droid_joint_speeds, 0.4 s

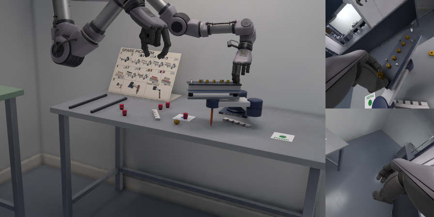R joints 13 16 128 15 -102 11, 480 -321 408, 1 0 -100, 100 -1 1, 32, tips 15 23 124, 23 71 125, 5 71 125, -11 40 66, -27 37 59. L joints 39 16 57 50 -97 -88, 568 317 229, 0 -1 -100, -11 99 -1, 20, tips 22 -30 124, 22 -65 125, 5 -64 125, -12 -43 56, -28 -40 51. Torso joints 634. Base. Camera 1004 -1310 564, -43 86 -28, 89 45 3

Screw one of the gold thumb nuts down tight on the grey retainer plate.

[0.00, 0.00, 0.00, 0.00, 0.00, 0.00, 0.66, 0.000, 0.000, 0.000, 0.000, 0.000, 0.000, 0.000, 0.000, 0.000, 0.000, 0.000, 0.000, 0.000, 0.000, 0.000, 0.00, 0.00, -0.01, 0.00, 0.00, 0.00, 0.68, -0.007, 0.020, 0.001, 0.003, -0.017, 0.002, 0.000, -0.019, 0.001, 0.000, 0.002, 0.007, -0.001, 0.002, 0.004, 0.000, 0.000, 0.000, 0.000]
